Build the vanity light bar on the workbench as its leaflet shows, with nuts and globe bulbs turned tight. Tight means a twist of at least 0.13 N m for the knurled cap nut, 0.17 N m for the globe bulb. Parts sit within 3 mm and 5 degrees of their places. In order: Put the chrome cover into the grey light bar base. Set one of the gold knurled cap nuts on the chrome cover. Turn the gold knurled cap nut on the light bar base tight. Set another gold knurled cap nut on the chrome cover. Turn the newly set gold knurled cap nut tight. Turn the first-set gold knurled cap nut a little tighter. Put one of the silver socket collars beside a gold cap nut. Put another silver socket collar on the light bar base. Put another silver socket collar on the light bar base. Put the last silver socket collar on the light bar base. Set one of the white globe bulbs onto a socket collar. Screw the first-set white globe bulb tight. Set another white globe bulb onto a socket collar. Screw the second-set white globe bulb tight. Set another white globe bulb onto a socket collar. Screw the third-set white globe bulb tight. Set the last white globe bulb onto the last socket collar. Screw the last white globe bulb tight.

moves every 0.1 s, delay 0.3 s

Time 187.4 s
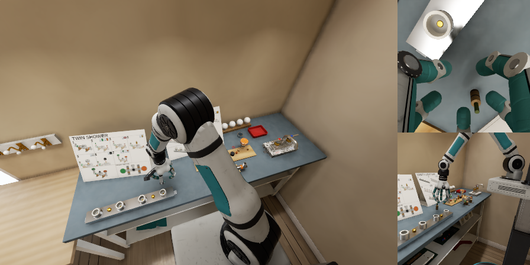C546 R455701358499600500492500600055t500465646i534489646m521529647r479529647l466489646e496556314

R547495543501484500500
R547495542501485500500
R547496542501485499500
R547496542501484499500
R547495543500484499500
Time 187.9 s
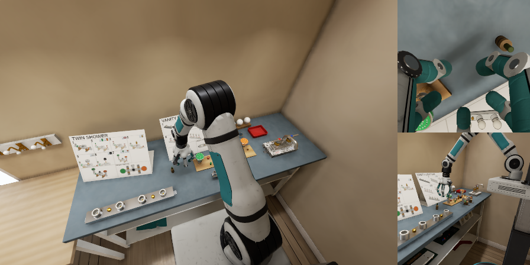C546 R481699382499600499463500593055t500465646i534489646m521529647r479529647l466489646e509556325

R545496540500485499500
R540497536501485500500
R532500528501486500500
R523505520501489500500
R513507511501493499500
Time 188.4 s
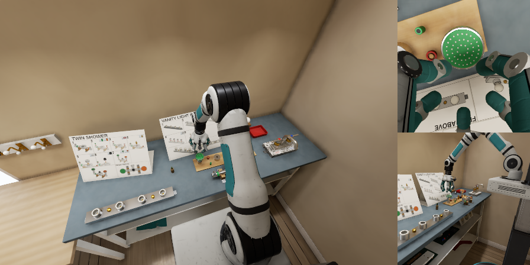C546 R505697405500600499438501578055t500465646i534489646m521529647r479529647l466489646e521561335

R505504504
hold
R501498498500500500500
hold
R501499499
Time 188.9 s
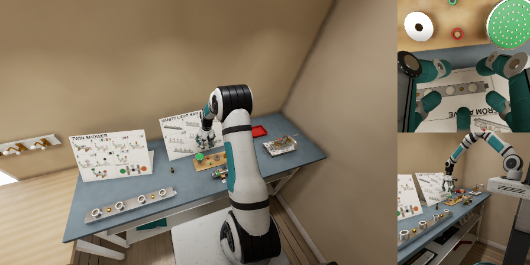C546 R513699413500600500427500568055t500465646i534489646m521529647r479529647l466489646e526566340

B500497500
B500490500
B500479500
B500467500
B500457500
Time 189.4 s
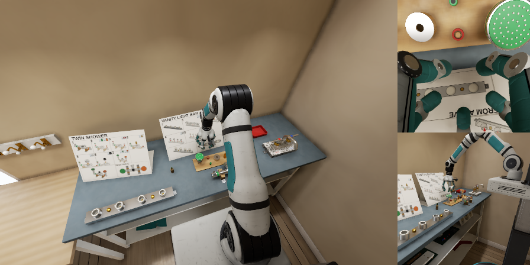C546 R514699413500600500427501568055t500465646i534489646m521529647r479529647l466489646e526566340

B500449500
B500443501
B500438501
R500499499 B500435500
B500435500
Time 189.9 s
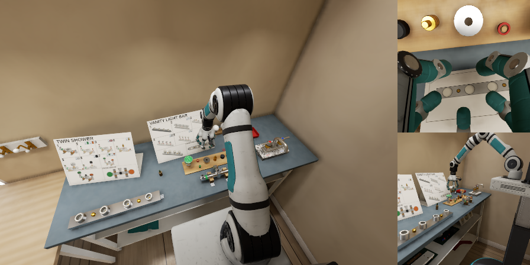C546 R514699413500600500427500568055t500465646i534489646m521529647r479529647l466489646e524566339

B500436500
B500439500
B500444500
B500451500
B500460500
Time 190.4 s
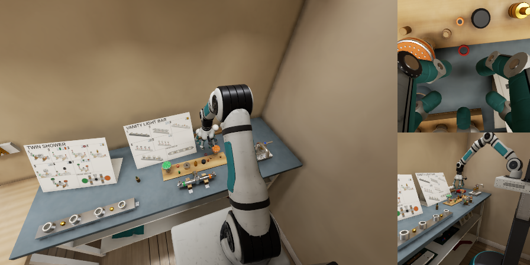C546 R513699413500600500427500568055t500465646i534489646m521529647r479529647l466489646e522566339

B500470500
B500480500
hold
hold
hold
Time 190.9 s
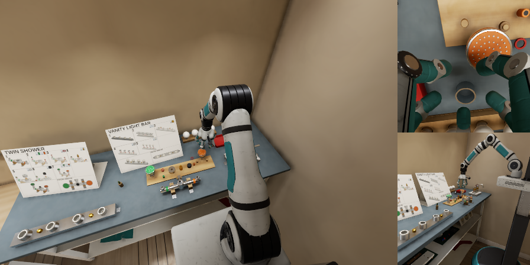C546 R513699412500600500427500568055t500465646i534489646m521529647r479529647l466489646e524566339

hold
hold
hold
hold
hold
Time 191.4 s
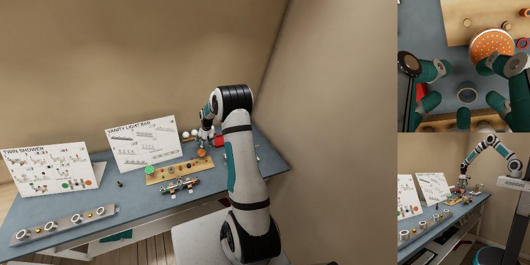C546 R513699413500600500427500568055t500465646i534489646m521529647r479529647l466489646e526566340

R497500509
R494502521
R490506533
R489510538
R490520532
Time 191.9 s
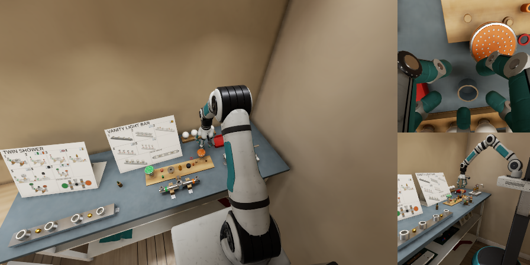C546 R512699416500600500427500568055t500465646i534489646m521529647r479529647l466489646e526567341

R494527521
R497527510
R499521503
R500511499
R501503499
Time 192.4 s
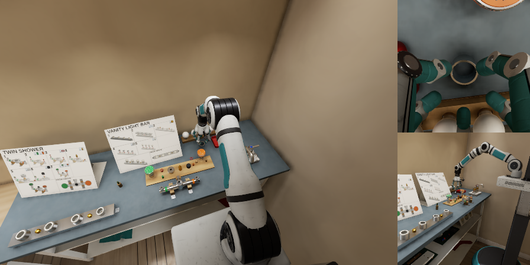C546 R508710431500600499427501568055t500465646i534489646m521529647r479529647l466489646e523584351

hold
R501499499
R501500499
R501509499
R501518499
R501520500
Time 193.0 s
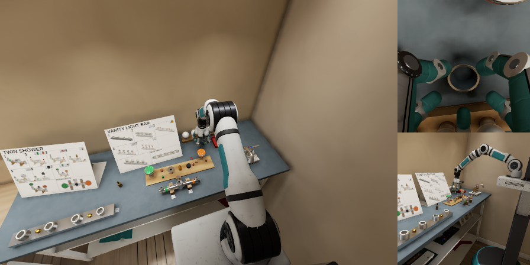C546 R507714432500600500427500568055t500465646i534489646m521529647r479529647l466489646e522589353

R502517500501501500500
R501509499
R501502498
hold
hold
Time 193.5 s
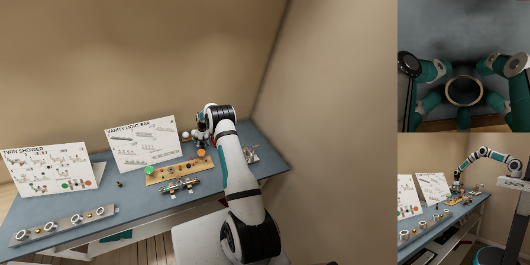C546 R507722432500600500427500569055t500465646i534489646m521529647r479529647l466489646e522594355

Ri499500500m499499500r501499500
Rt500504500i496501500m497496500r503496500l504502500
Rt500507500i493503500m495493500r505493500l507503500
Rt500509500i491503500m497496500r503496500l509503500
Rt500504501i496502501m497496500r503496500l504501501
Rt500499500i496501500m497496500r503497500l504501500
Rt500502499i496501498m496495498r504495498l504501498
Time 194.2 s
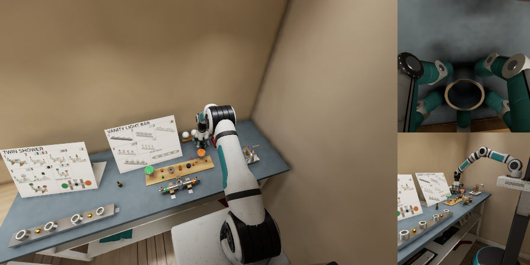C546 R507723432500600500428500569048t500468646i531490646m519526647r481526647l469490646e522595355

Rt500507496i490503495m493491495r507491495l510503495
R501498499t500512495i486505493m491488493r509488493l514505493
R501488499
R500475499t500510496
R499460498
R496450495500499500500
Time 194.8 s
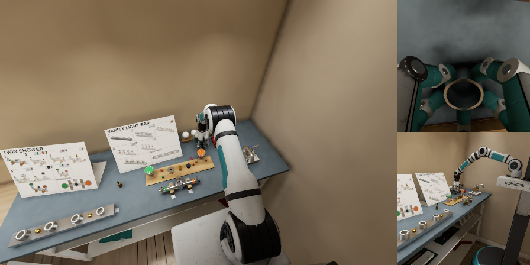C546 R507723432500600500428500569039t500472646i526491646m516522646r484522646l474491646e522595355

R485451485500498500500
R472461473499497500500
R461477465499493500500
R456491461500489500500
R455498459500488500500
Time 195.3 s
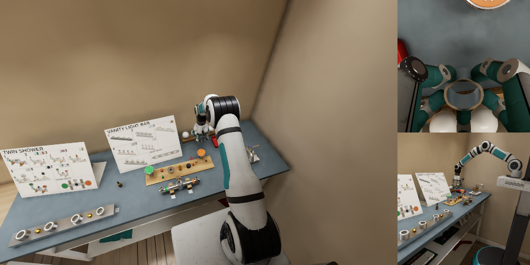C546 R504703429500600501427500568039t500473646i526491646m516522646r484522646l474492646e521579348

R455498458499488500500
R456498458499487501500
R456498459500487501500
R456498459500488500500
R455498459499488500500
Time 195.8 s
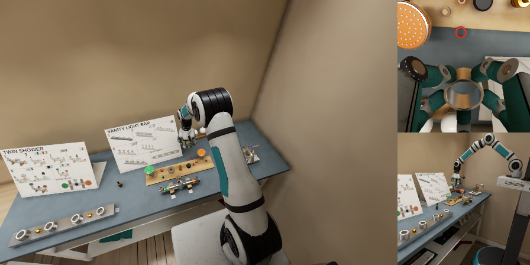C546 R481697408501600500415500553039t500473646i526491646m516522646r484522646l474492646e511567337

R455498459499488501500
R456498459500488501500i487504494r507488493l513503494
R456497459500487501500
R456498458499487500500
R456498459499488500500
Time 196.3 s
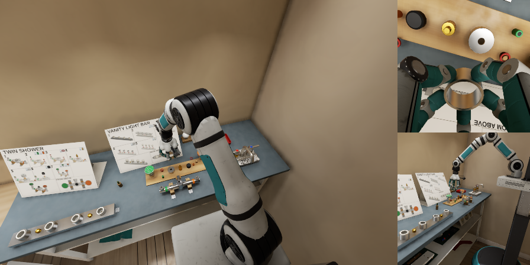C546 R456696386500600500405500532039t500473646i526491646m516522646r484522646l474492646e499563326

R456498459500488501500
R456498459500488501500
R456498459500488501500
R456498459499488500500
R456497459499487500500m493488494r508489495
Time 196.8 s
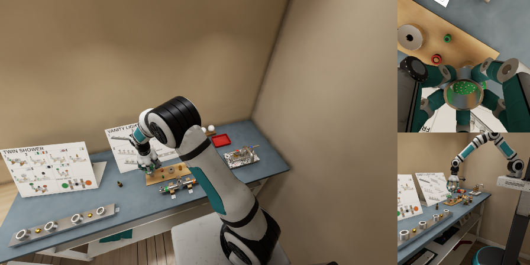C546 R431696364500600501400500509039t500472646i526491646m516522646r483522646l474491646e488562315

R456497459500487501500
R455498458500488501500
R456498458499488501500
R456498459499488501500
R456499460500488501500
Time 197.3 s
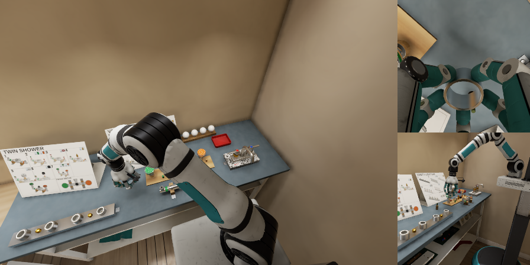C546 R406695342500600501401500485039t500472646i526491646m516522646r484522646l474491646e476567305

R458503461500487500500
R466514467500487500500
R476524476500488501500
R487526487500492501500
R496522495500495501500
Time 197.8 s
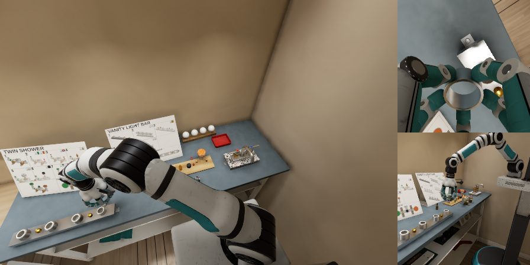C546 R382695320501600500407501462039t500472646i526491646m516522646r484522646l474491646e464578295

R501512499
R502503500
hold
hold
hold
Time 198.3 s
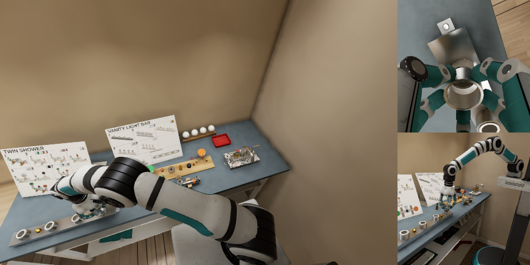C546 R375707313500600500414500450039t500472646i526491646m516522646r484522646l474491646e458589292

R501500500
R501502500
R501504500
R501504500
R501504500i487503494r507489494
R501504499
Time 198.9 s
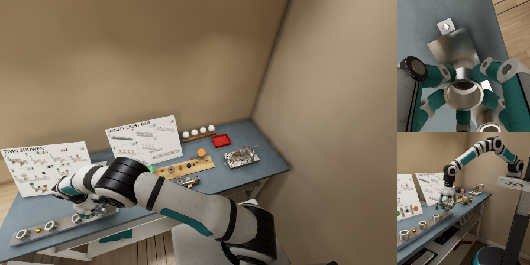C546 R374708313500600500413500450039t500472646i526491646m516522646r484522646l474491646e458589292

R502499499
R502498499
hold
hold
hold
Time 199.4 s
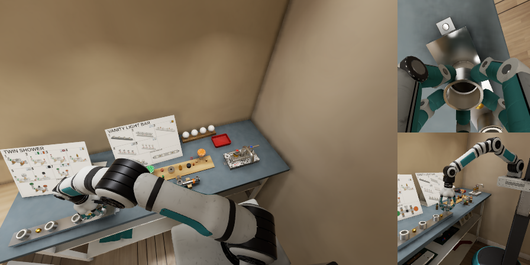C546 R374709313500600500413500450039t500472646i526491646m516522646r483522646l474491646e457591293

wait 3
R502497499
hold
hold
R501500499
R501502500
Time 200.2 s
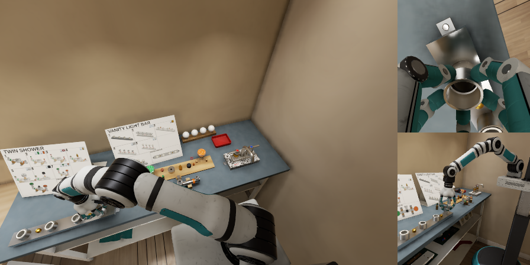C546 R374709313500600500413500450039t500472646i526491646m516522646r484522646l474491646e458590292

R501504500
R502505499
R501499499
R502498500i488503495m493489494l514503494
hold
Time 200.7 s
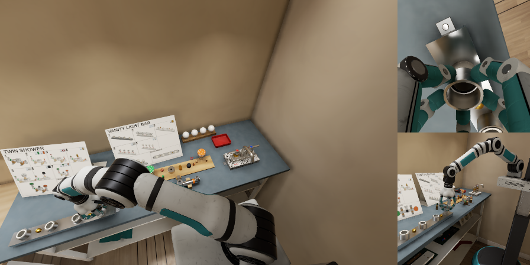C546 R374710313500600500413500450039t500472646i526491645m516522646r483522646l474491646e457591293

R502499499
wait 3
R502498499
hold
R501497499
hold
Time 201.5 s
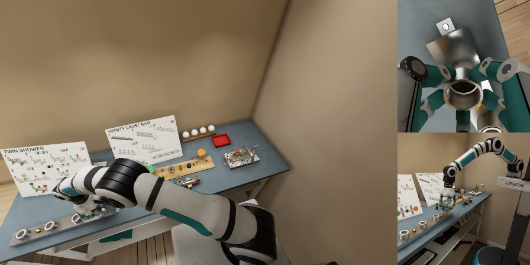C546 R374709313500600500413500450039t500472646i526491646m516522646r483522646l474491646e458590292

R501500500
R502503500
R502504499
R502506499
R501499499
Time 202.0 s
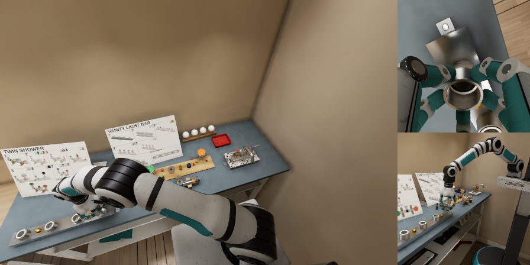C546 R374709313500600500413500450039t500472646i526491646m516521646r484522646l474491646e458590292

R502498499
hold
Rt500511495i488504495m493490495r506489494l515502493
hold
hold
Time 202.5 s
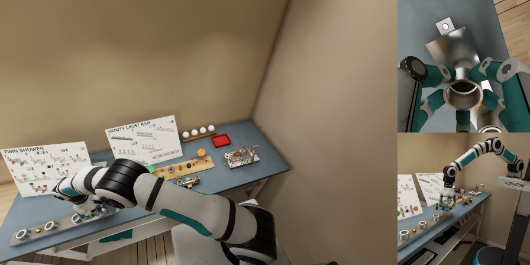C546 R374710313500600500413500450039t500472646i526491646m516521646r483522646l474491646e458591292

hold
R502500500
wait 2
R501501499
R502501499
R502499499
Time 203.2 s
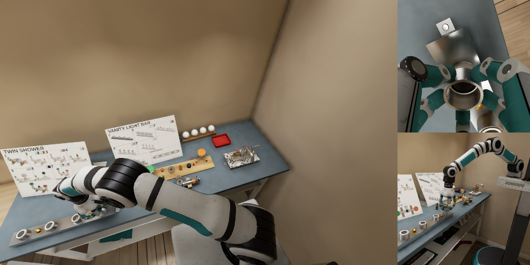C546 R374710313500600500413500450039t500472646i526491646m516522646r483521646l474490646e458590293

Ri488503495m494489495r507489495l514504494
R501499499
R501497500
R501498500
R501500500
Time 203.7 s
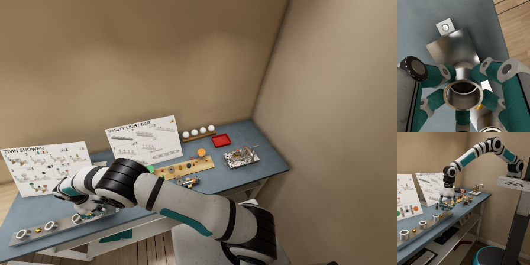C546 R374710313500600500413500450039t500472646i526491646m516522646r483521646l474491646e458590293

R501501500
R501501500
hold
R502500499
R503499499
